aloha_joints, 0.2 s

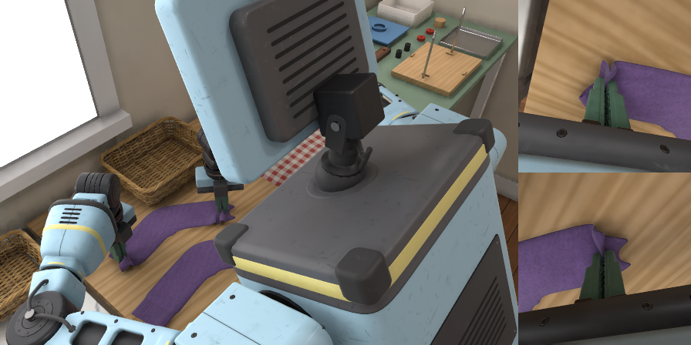R joints 118 30 -109 100 -91 72 -67, 494 -132 822, -2 0 -100, -69 -72 1, 3. L joints 98 24 -78 80 72 -91 66, 572 129 823, 0 0 -100, 22 -98 0, 4. Torso joints 400. Base. Camera -99 432 1687, 47 -56 -68, -77 -64 0
[1.718, 0.416, -1.356, 1.389, 1.260, -1.589, 1.157, 0.03, 2.066, 0.530, -1.898, 1.738, -1.593, 1.257, -1.175, 0.03, 0.400, 0.000, 0.000, 0.000]

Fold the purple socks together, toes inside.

[1.720, 0.417, -1.353, 1.392, 1.264, -1.595, 1.159, 0.03, 2.071, 0.531, -1.896, 1.742, -1.591, 1.261, -1.171, 0.01, 0.400, 0.000, 0.000, 0.000]
